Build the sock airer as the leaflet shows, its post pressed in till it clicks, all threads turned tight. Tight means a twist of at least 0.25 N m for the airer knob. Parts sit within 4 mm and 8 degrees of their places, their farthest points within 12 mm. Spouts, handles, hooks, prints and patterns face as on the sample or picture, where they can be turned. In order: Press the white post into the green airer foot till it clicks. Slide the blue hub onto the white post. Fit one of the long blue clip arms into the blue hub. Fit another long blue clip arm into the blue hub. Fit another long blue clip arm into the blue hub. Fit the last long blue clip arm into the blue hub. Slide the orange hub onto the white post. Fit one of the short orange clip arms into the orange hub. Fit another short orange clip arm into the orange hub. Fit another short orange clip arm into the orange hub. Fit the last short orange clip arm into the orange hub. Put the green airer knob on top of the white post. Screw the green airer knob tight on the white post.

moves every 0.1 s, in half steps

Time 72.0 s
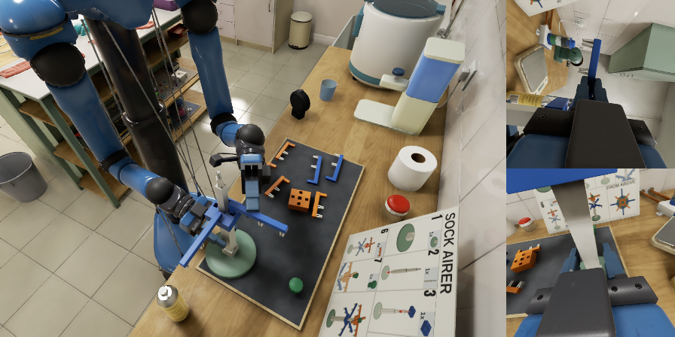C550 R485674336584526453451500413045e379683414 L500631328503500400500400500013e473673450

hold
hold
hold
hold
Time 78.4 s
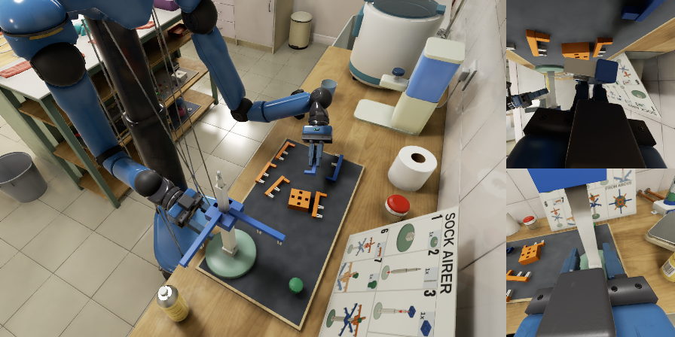C550 R477672340584526453451500413045e373683420 L549675399489553416591472471013e489677475

L431420436482506460500
L428424433482506460500
L426426433482506460500
L425426435482506460500
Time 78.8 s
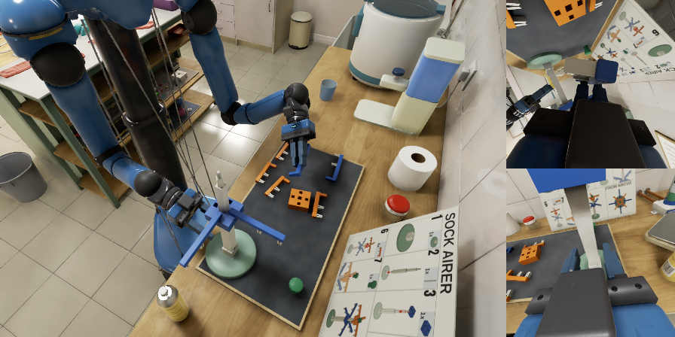C550 R477672340584526453451500413045e373683420 L533658384501543410576442473013e480679473

L424428436484506461500
L423428434484506461500
L421430433482506460500
L421432435482506460500
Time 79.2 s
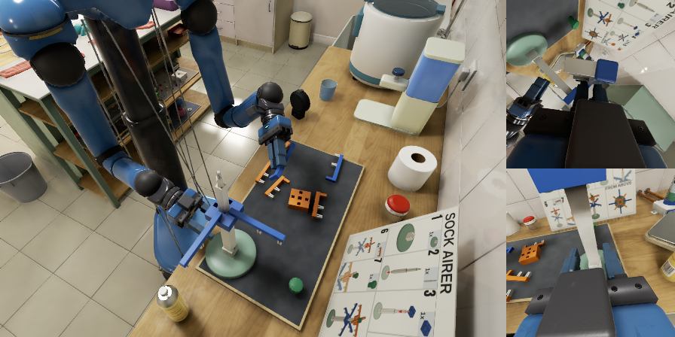C550 R477672340584526453451500413045e373683420 L515642370508530405553418479013e474680470

L418432436482506460500
L417434434481506458500
L417440434481506456500
L418458436480506453500
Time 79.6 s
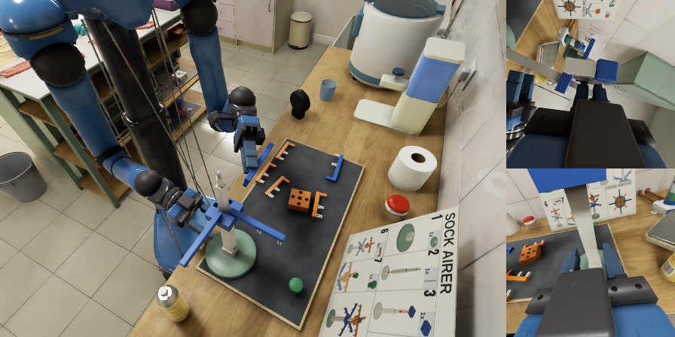C550 R477672340584526453451500413045e373683420 L497628355511512401522403490013e469679464

L424480443480506453500
L451508464484504465500
L480526485491502482500
L497522497496502492500
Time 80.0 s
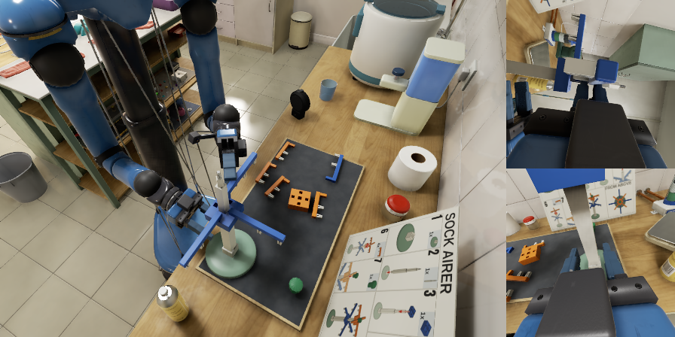C550 R477672340584526453451500413045e373683420 L487630348510500401500400500013e464680466

L502512501
L502506501
hold
hold
